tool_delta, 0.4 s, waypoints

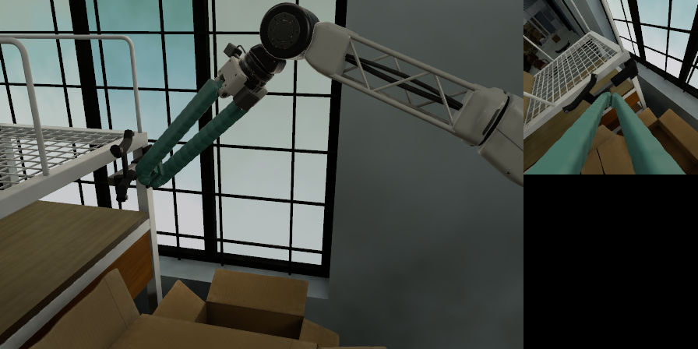R -233 289 833, -69 69 21, 66 49 57, 0. Camera 1688, 0 33 94, 100 0 0

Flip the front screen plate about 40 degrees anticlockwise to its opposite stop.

R477524448500500500543
